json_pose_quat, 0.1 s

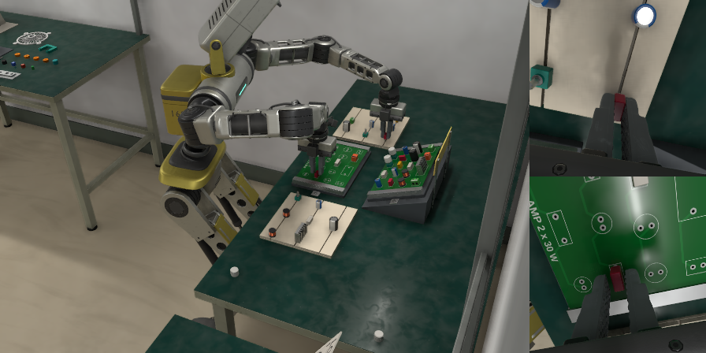R 342 -5 831, 0 0 -100, 98 -20 0, 17. L 535 260 821, 0 0 -100, 98 -19 0, 9. Base. Camera 628 -1536 1936, -23 78 -59, 97 25 -5
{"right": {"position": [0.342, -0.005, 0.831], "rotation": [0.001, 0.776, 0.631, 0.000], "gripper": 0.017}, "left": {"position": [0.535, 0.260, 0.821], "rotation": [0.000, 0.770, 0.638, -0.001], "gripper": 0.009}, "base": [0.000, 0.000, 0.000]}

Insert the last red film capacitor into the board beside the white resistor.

{"right": {"position": [0.343, -0.021, 0.854]}, "left": {"position": [0.522, 0.251, 0.850], "rotation": [0.000, 0.733, 0.681, -0.001], "gripper": 0.000}}
